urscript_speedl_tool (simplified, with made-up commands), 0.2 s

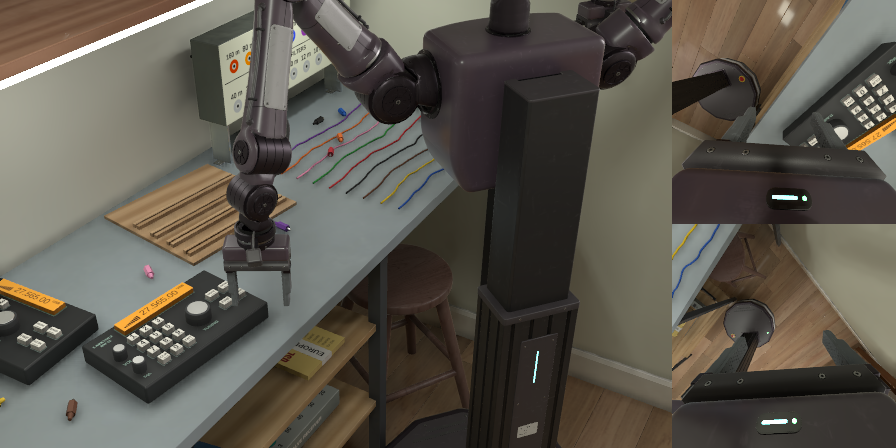R 586 709 1843, 0 100 0, 95 0 31, 110. L -155 894 1184, 0 100 0, -100 0 2, 80. Base. Camera 1038, -1 53 85, 100 3 0

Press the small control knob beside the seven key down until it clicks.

right: speedl(in_tool([0.000, 0.000, 0.000, 0.00, 0.00, 0.00]), a=5)
right: rq_move(0)
left: speedl(in_tool([0.004, 0.011, 0.001, 0.00, 0.01, 0.04]), a=5)
left: rq_move(71)
set_base([0.000, 0.000, 0.00])
